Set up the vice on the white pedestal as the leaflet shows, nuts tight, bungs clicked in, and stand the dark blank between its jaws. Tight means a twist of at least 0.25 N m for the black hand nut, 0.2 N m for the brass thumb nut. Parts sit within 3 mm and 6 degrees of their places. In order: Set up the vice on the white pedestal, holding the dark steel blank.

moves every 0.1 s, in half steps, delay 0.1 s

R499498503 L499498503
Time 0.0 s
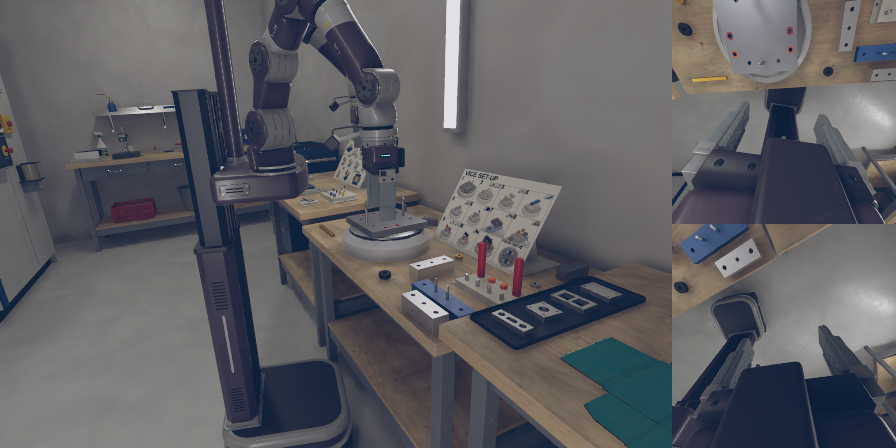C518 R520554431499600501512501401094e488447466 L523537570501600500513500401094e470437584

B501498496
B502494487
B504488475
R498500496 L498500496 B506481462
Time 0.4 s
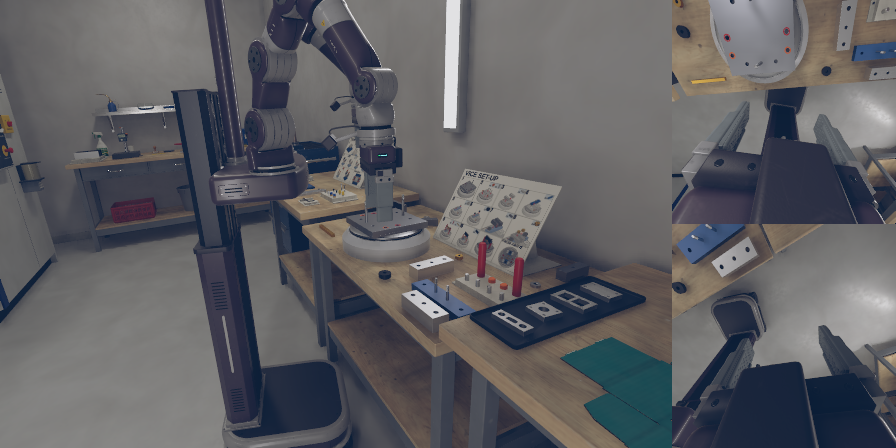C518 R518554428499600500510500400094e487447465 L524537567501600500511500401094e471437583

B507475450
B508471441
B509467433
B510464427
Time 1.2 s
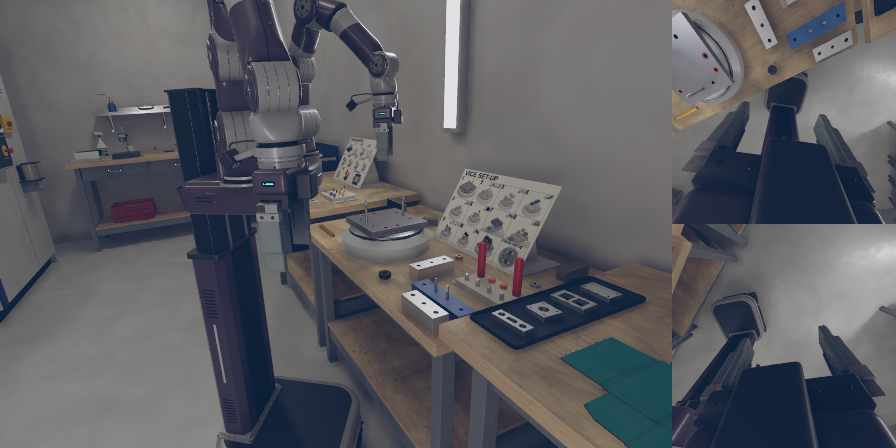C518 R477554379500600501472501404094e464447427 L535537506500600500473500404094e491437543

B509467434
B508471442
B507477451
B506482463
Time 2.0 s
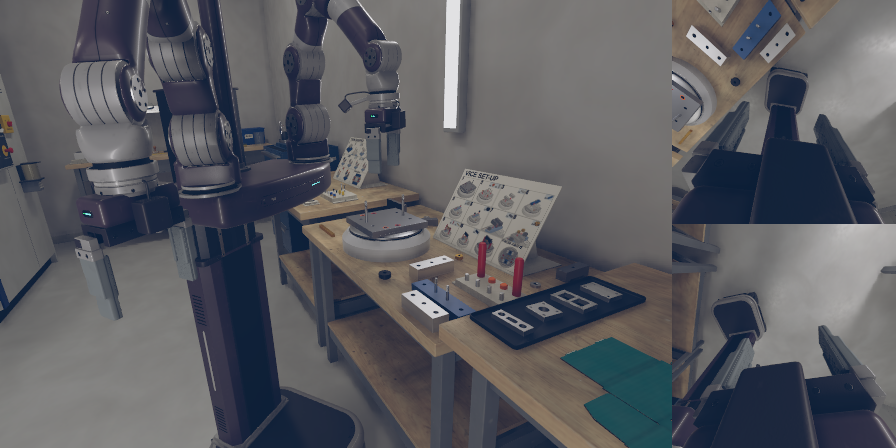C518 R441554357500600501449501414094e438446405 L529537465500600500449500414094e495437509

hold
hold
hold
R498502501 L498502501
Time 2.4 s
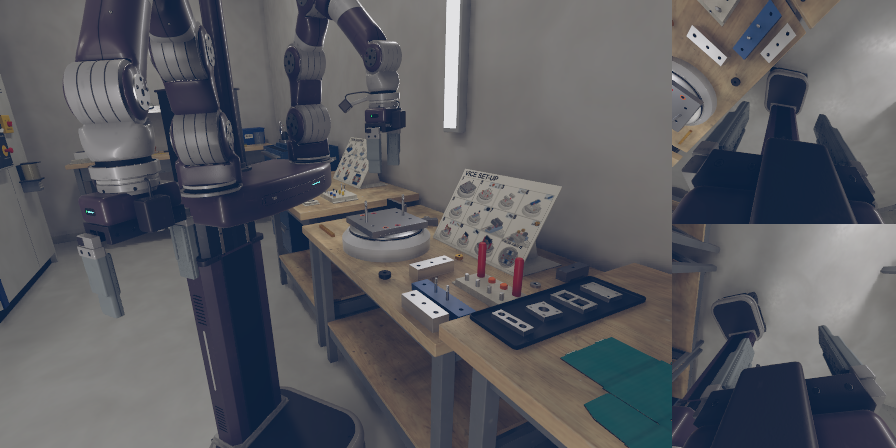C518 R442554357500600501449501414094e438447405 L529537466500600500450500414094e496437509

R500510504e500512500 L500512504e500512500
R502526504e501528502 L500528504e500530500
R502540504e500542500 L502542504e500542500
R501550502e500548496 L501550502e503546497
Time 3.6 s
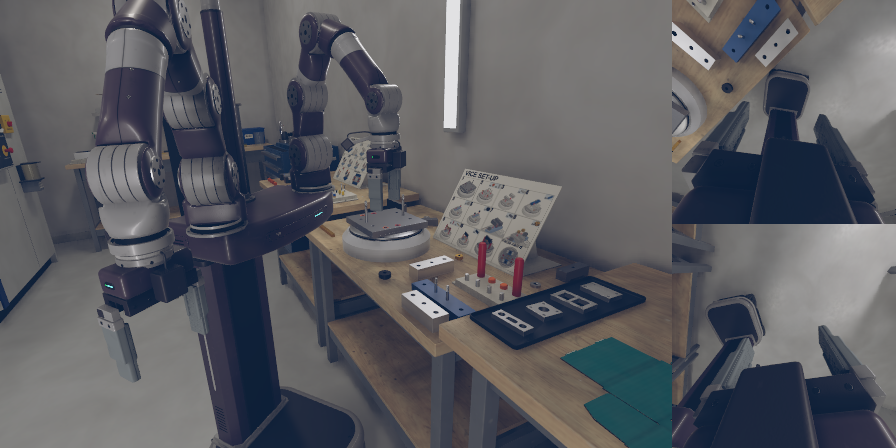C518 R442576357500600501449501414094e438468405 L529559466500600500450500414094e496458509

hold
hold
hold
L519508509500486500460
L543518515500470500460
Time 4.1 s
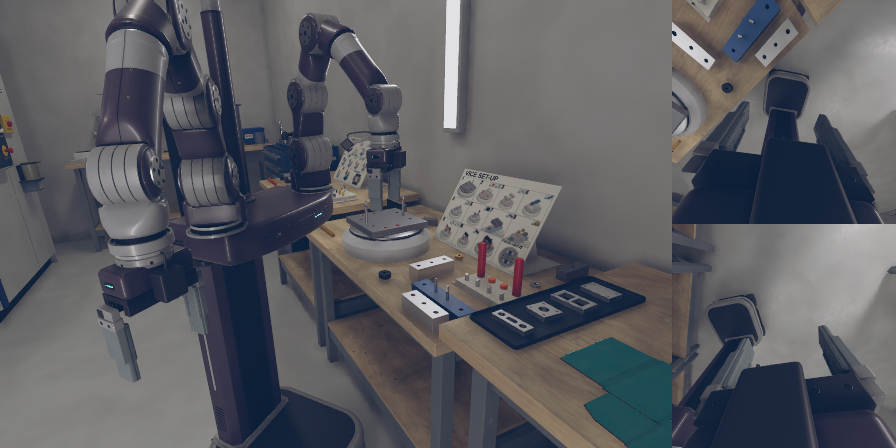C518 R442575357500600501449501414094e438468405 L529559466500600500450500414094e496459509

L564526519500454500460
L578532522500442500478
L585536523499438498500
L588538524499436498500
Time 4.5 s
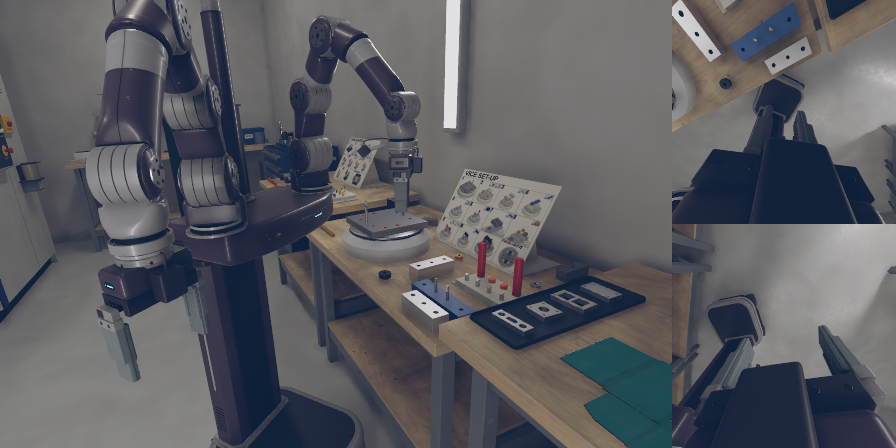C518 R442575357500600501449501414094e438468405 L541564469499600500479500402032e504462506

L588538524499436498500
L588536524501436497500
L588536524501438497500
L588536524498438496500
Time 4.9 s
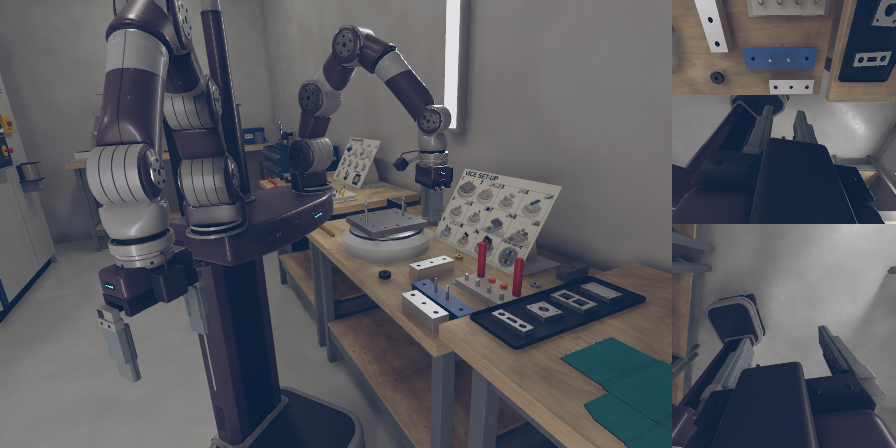C518 R442575357500600501449501414094e438468405 L560572473499600500525500403032e518469502

L588536524498436496500
L589536526501436497500
L588536524501436497500
L588538524501436497500
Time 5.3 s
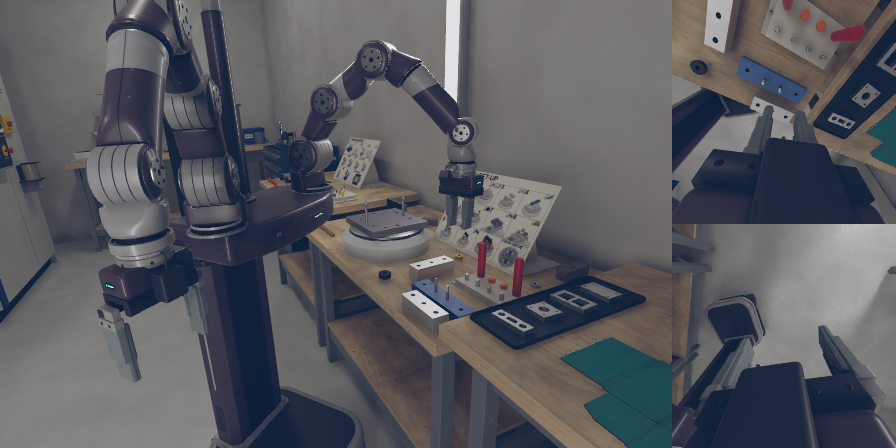C518 R442575357500600501449501414094e438468405 L579580478499600500566500425032e532478502

L588540524499438498500
L588542524498438496500
L585542523500436496500
L578546522501438497500
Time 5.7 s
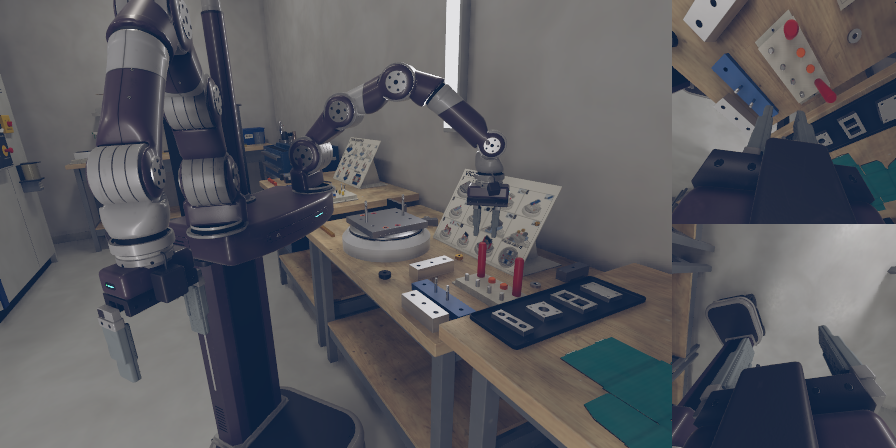C518 R442575357500600501449501414094e438468405 L598589483499600499593500463032e545492503

L561552518499452498500
L544558512498470496500
L525564507500486496500
L510566503
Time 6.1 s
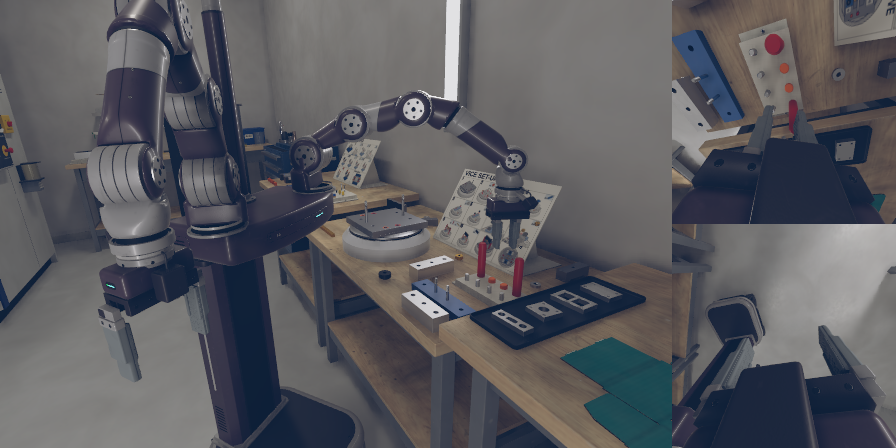C518 R442575357500600501449501414094e438468405 L611600487499600499600501497032e554508504

L503568501
L500566500499500498500
L500560500
L498548501
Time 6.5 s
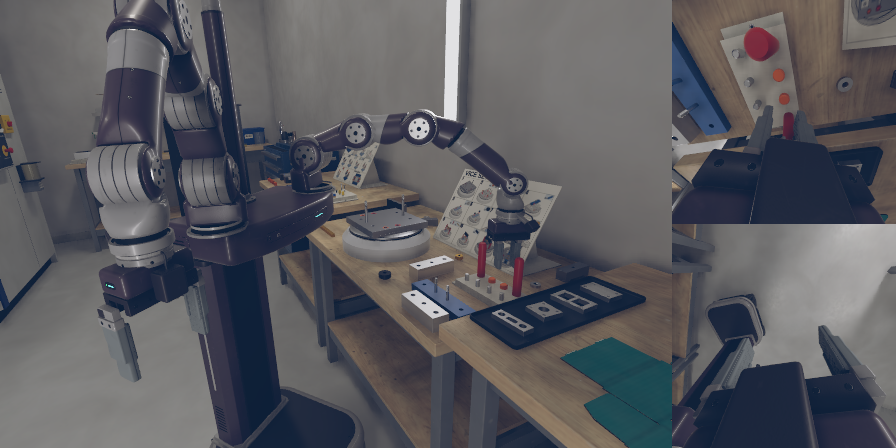C518 R442575357500600501449501414094e438468405 L612615487500600500600500499032e557520503

L498526501
hold
L500498500
hold
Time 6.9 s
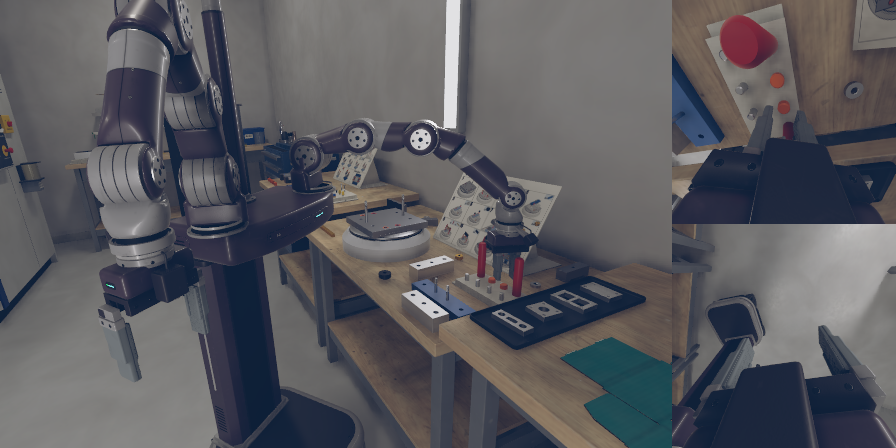C518 R442575357500600501449501414094e438468405 L612621487501600500600499499032e557525503

L498500501
R499498503 L499512503
L499524503
L499528503
L498524501
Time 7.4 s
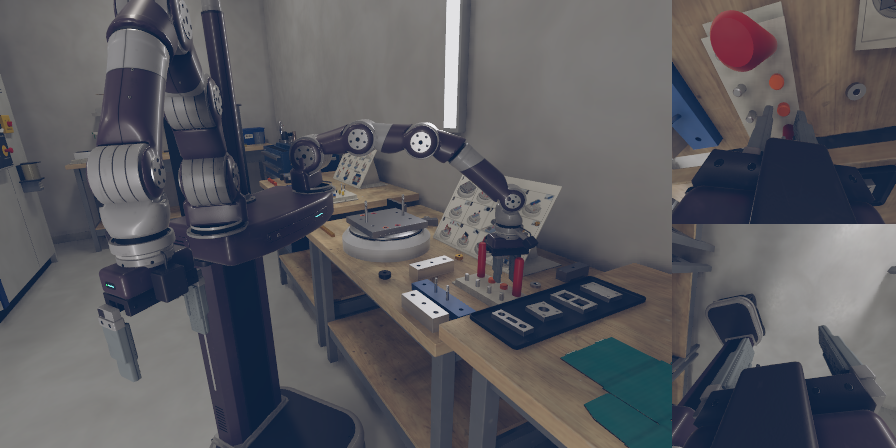C518 R442575357500600501449501414094e438468405 L613624487501600500600499499032e558528503

L498516501
L500508500
hold
L499500503
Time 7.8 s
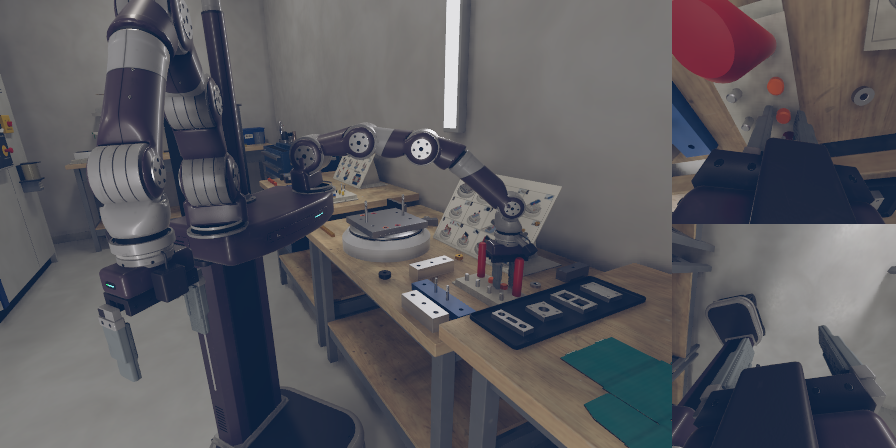C518 R442575357500600501449501414094e438468405 L613628487501600500600499499032e558531503

hold
L498498501500500500468
hold
hold
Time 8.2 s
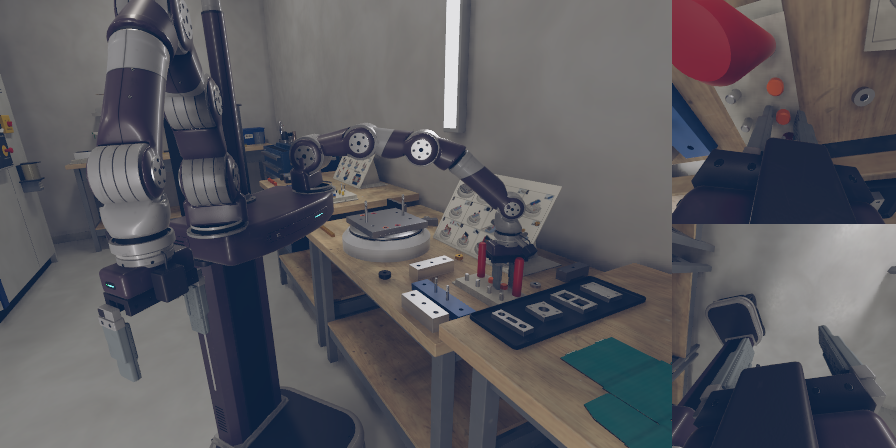C518 R442575357500600501449501414094e438468405 L613629487501600500600499499024e558531503

hold
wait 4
L497496503
hold
hold
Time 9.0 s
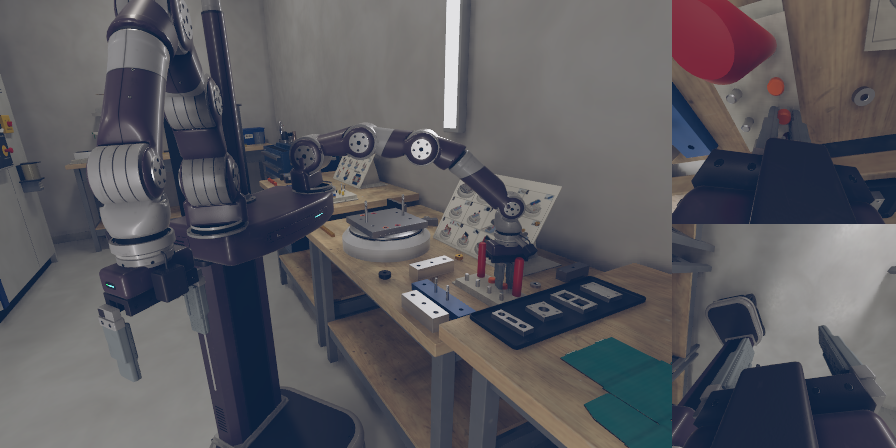C518 R442575357500600501449501414094e438468405 L612628487501600500600499499019e558531503

hold
L498476501
L495450504
L488428513500502500500
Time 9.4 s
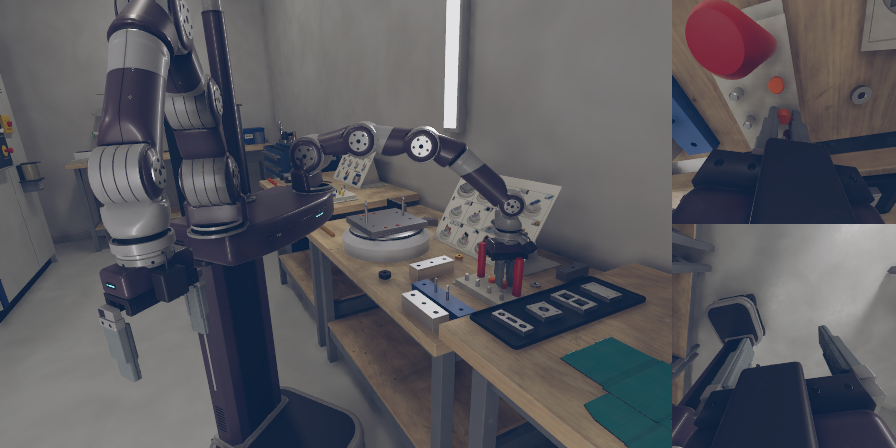C518 R442575357500600501449501414094e438468405 L612625487501600500600499499019e558529503

L481418523500506500500
L474410530501510502500
L467406535501512502500
L465406540501512502500
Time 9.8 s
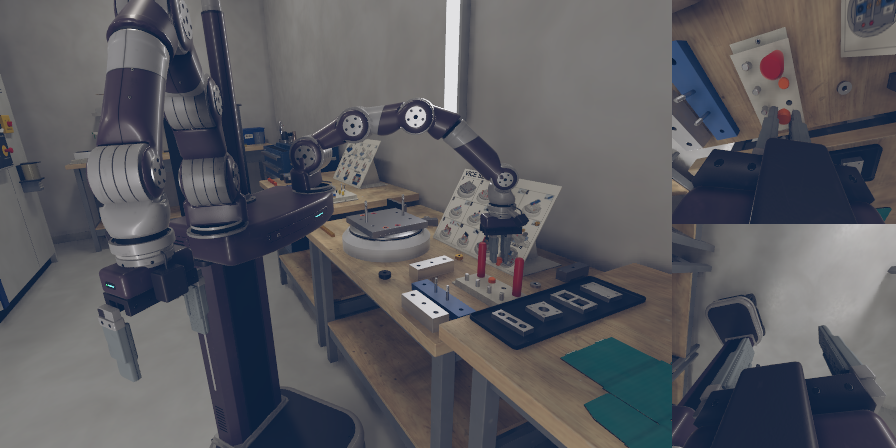C518 R442575357500600501449501414094e438468405 L608608492502600500600498494019e555511506

L459416547502514504500
L448442563502518504500
L438470575501520502500
L432492582501524502500
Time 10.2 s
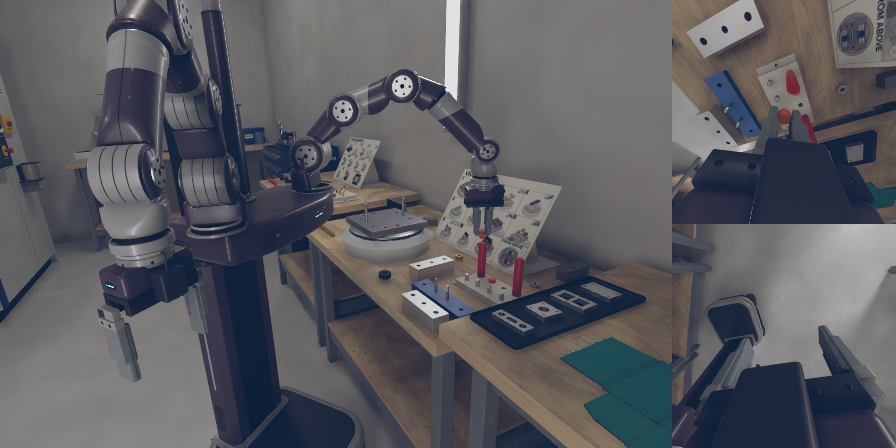C518 R442575357500600501449501414094e438468405 L599593503502600500598498482019e547492512

L428504584501526502500
L428508584501526502500
L428508584501526502500
L430510583501526502500
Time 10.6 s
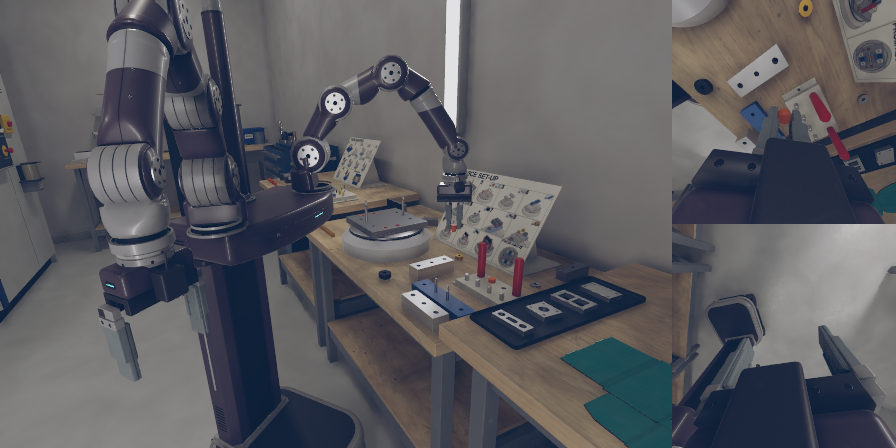C518 R442575357500600501449501414094e438468405 L584594520502600499593498464019e540484522

L429510581501526502500
L428510582503524501500
L428510584503524501500
L428510584501526502500
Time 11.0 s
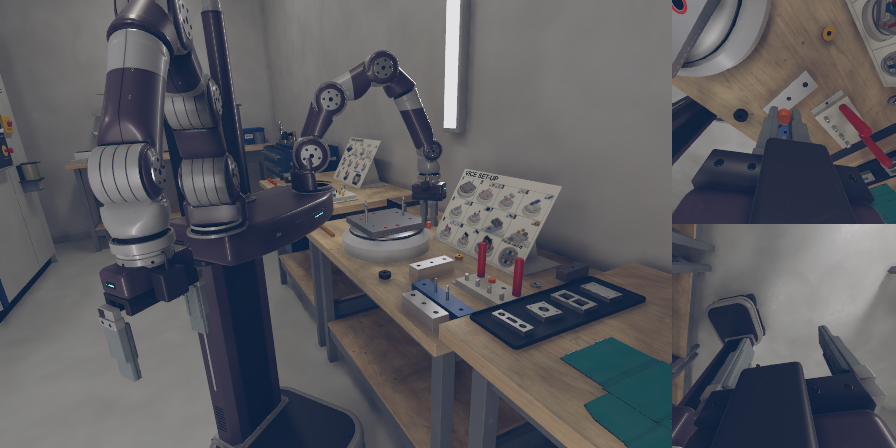C518 R442575357500600501449501414094e438468405 L569596537501600499585498447019e534479532

L430510583501526502500
L430510583503526501500
L429512581503526501500
L431514580501524502500
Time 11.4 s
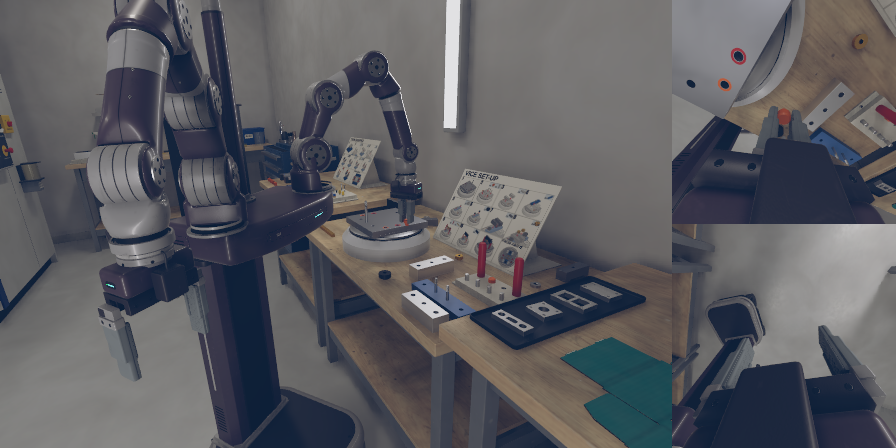C518 R442575357500600501449501414094e438468405 L555598555501600499573498432019e529478543

L434516577501524502500
L446516563503518501500
L462514544503514501500e491506536
L479508522
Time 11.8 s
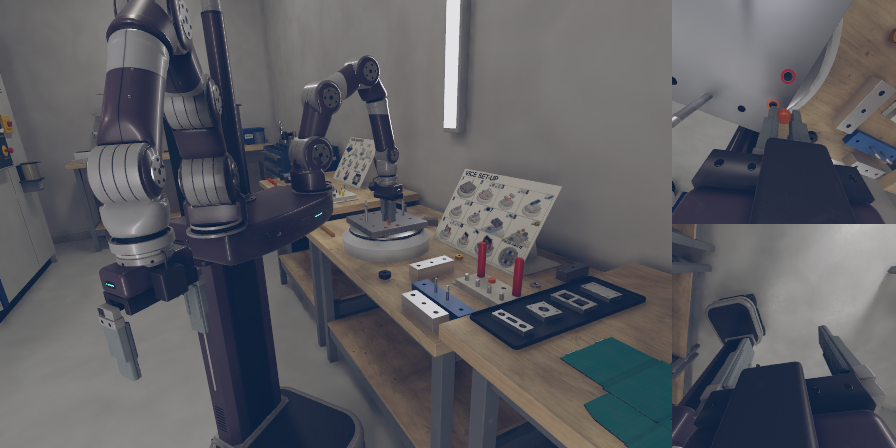C518 R442575357500600501449501414094e438468405 L543602569501600499562499422019e523479555

L492502508
hold
hold
L498500501
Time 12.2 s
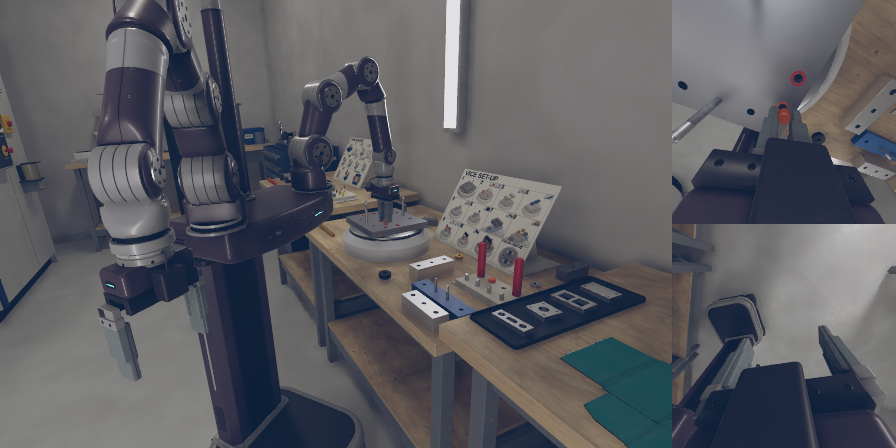C518 R442575357500600501449501414094e438467404 L541603571500600500561500420019e523480557

L499504503
L498506505502500499500
L499508503
L498508501
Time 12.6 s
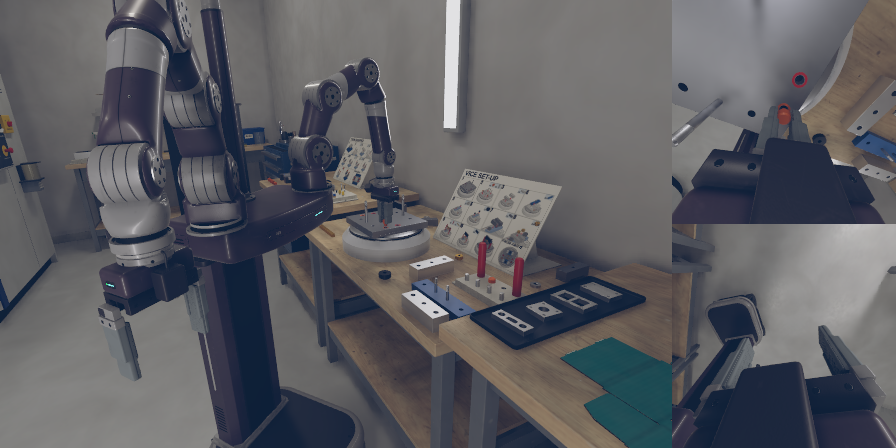C518 R442575357500600501449501414094e438467404 L541604572501600501560500420019e523480558

L498508501
L499508503
L501510502
L498512501
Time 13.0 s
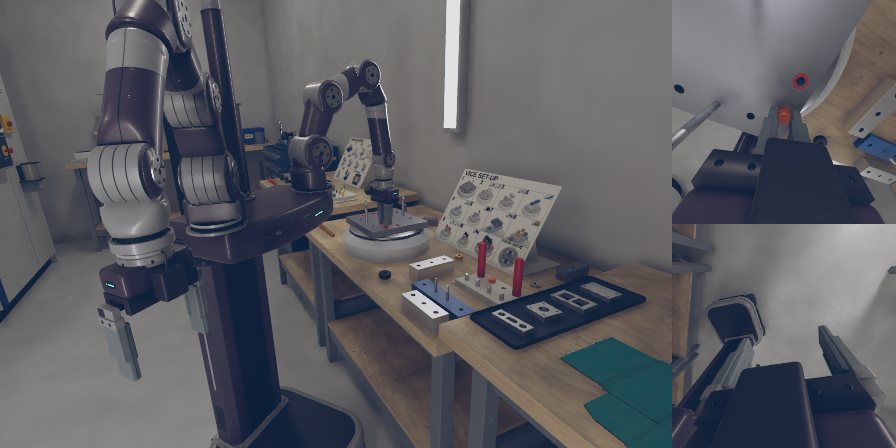C518 R442575357500600501449501414094e438467404 L541605572501600500560500420019e524482558

L498512501
L498514501
L498516501
L498518501
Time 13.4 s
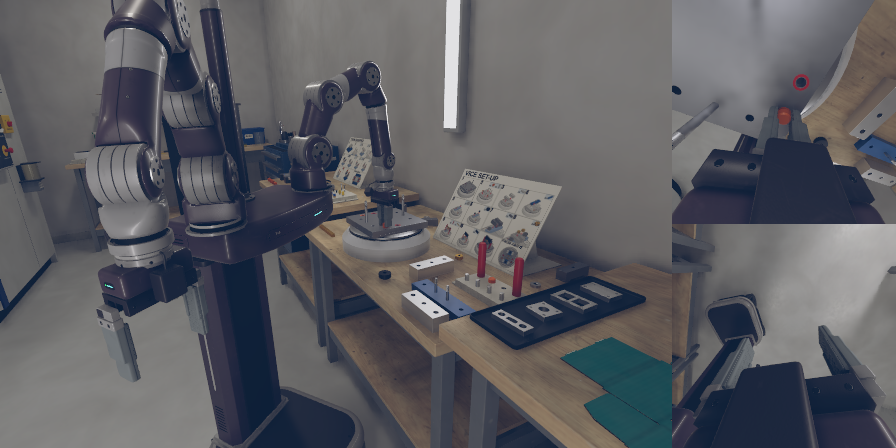C518 R442575357500600501449501414094e438467404 L541607572501600501560500420019e525483559

hold
R501498502 L501500502500500500500
hold
hold
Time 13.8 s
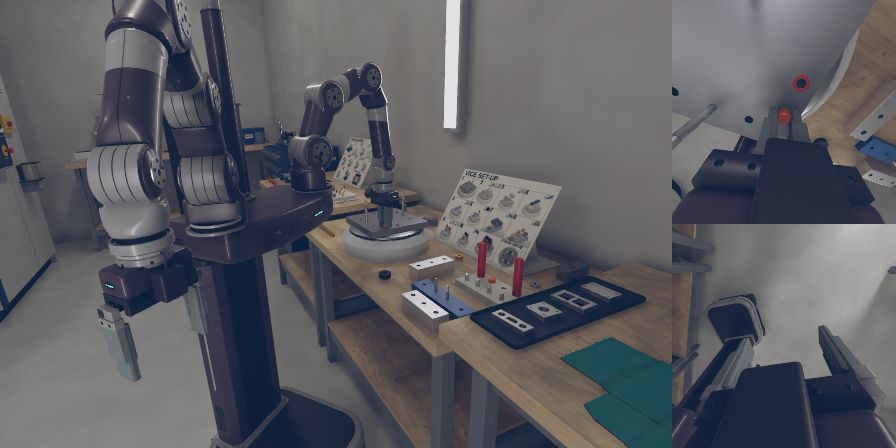C518 R442575357500600501449501414094e438468404 L541607572501600501560500420019e525484559

hold
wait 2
L498498501501500502500
hold
hold
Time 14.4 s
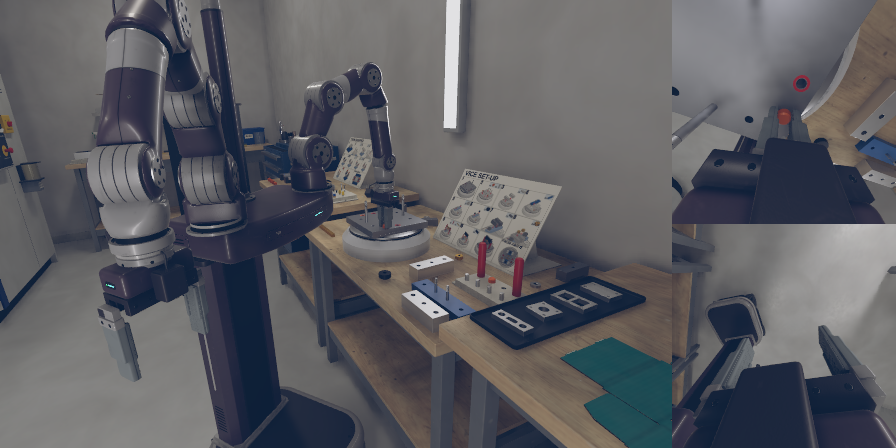C518 R442575357500600501449501414094e438467404 L541607572500600501560501420019e526484559

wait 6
L498496501
hold
hold
hold
hold
L498498501
hold
hold
hold
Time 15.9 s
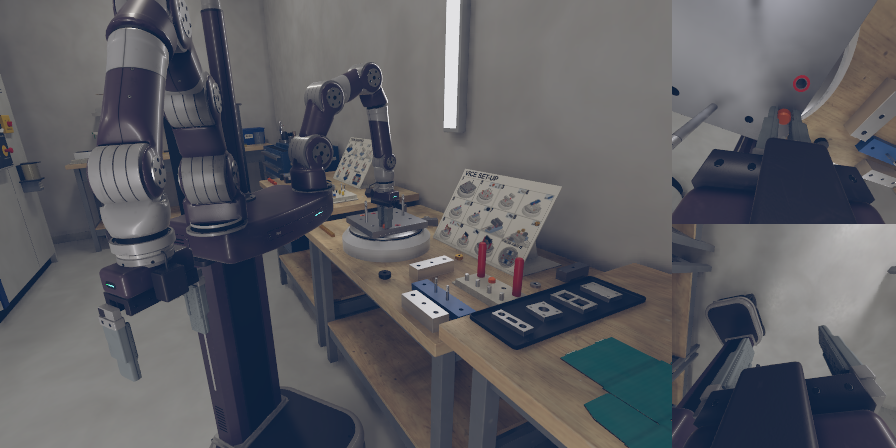C518 R442575357500600501449501414094e438467404 L541607572500600501560501420019e526483559

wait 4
L498498501500500500510
hold
hold
L500500500
L500500500
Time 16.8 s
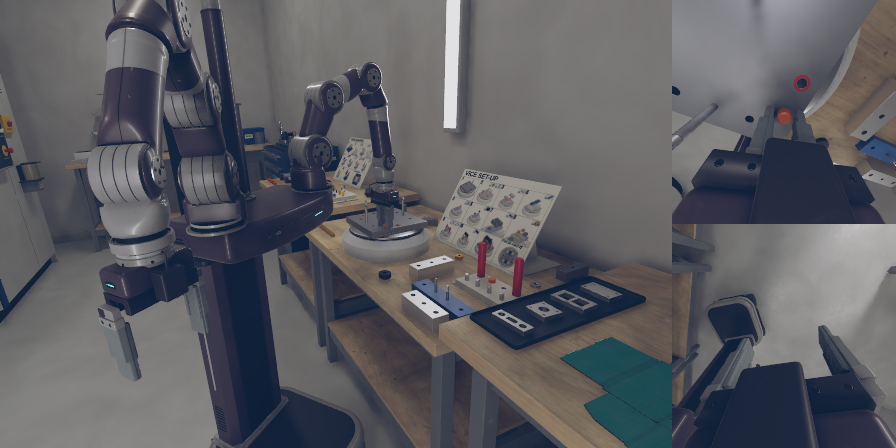C518 R442575357500600501449501414094e438467404 L541607572500600501560501420029e526483559

hold
hold
L501472497
L504448494500502500500
L516444481500510500500
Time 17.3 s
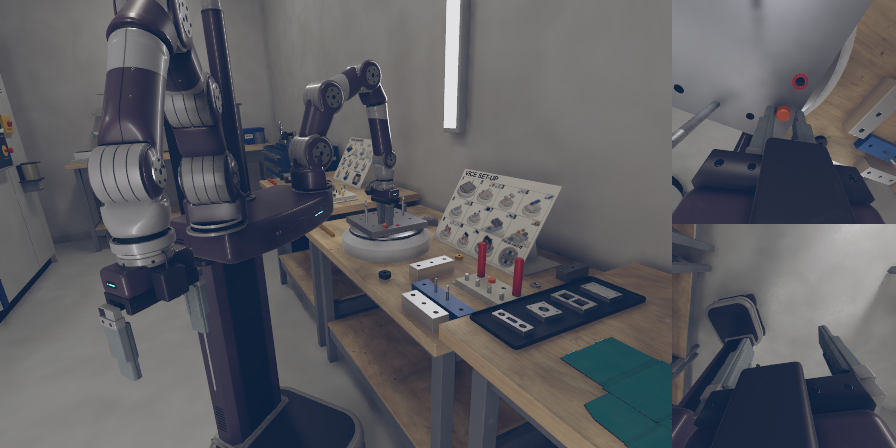C518 R442575357500600501449501414094e438467404 L541604571500600501560501420029e525482558

L530452464500522500503
L553468444500536500500
L566484430498546501500
L573490420498550501500
